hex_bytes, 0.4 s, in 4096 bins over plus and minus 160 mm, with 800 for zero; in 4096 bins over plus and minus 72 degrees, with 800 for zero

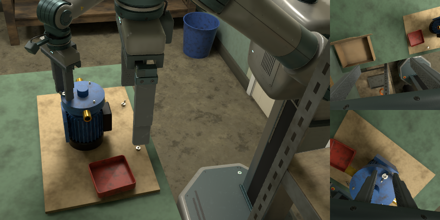R -234 716 852, 0 100 0, -70 0 71, 40. L -12 387 440, 0 100 0, -20 0 98, 128. Camera 1761, 6 66 74, 100 -9 0

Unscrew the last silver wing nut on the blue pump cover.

8027FD801803809D5FAFF800800800800800800000
